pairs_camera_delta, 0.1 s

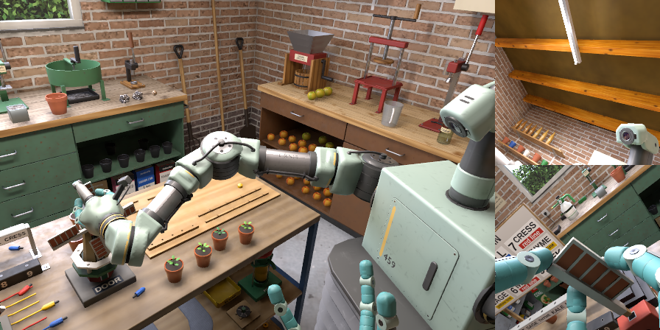R -391 73 846, -68 -35 65, 23 73 64, 41, tips 0 -32 145, 29 18 147, -18 9 148. L 116 154 439, -16 -98 6, 32 -11 -94, 142, tips 0 82 147, 71 -41 147, -71 -41 147. Base. Camera 813, 5 -88 -48

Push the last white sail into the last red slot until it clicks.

R: position x=+0 y=+2 z=+2 grip=-15 thumb thumb_x=+0 thumb_y=+2 thumb_z=-1 index index_x=-8 index_y=-2 index_z=-2 middle middle_x=+8 middle_y=-3 middle_z=-3 | L: position x=+0 y=+0 z=+0 | base forward=+0 left=+0 turn_left=+0.0
